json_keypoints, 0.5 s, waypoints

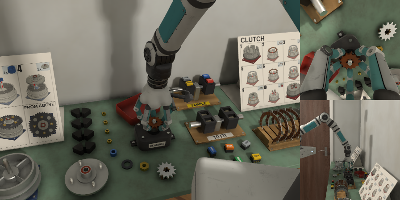R 507 316 93, 0 1 -100, -49 87 1, 52, tips 0 -35 147, 33 -10 146, 20 28 146, -20 27 146, -32 -11 146. Base. Camera -124 272 664, 79 8 -61, 13 -99 4
{"arm": {"points": [507.3, 315.1, 213.2, 525.2, 284.6, 93.0, 489.7, 347.4, 93.5], "thumb": [0.0, -34.5, 146.5], "index": [32.8, -10.4, 146.3], "middle": [19.6, 27.6, 146.2], "ring": [-20.0, 27.2, 146.2], "little": [-32.4, -10.6, 145.9]}, "base": [0.0, 0.0, 0.000]}

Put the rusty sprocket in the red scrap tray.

{"arm": {"points": [544.9, 333.1, 251.1, 559.0, 309.0, 131.0, 530.8, 358.8, 131.3], "thumb": [0.0, -16.8, 138.9], "index": [9.4, -4.8, 135.4], "middle": [5.9, 7.8, 135.6], "ring": [-5.9, 8.3, 135.9], "little": [-10.4, -3.6, 135.9]}, "base": [0.0, -0.2, 0.000]}
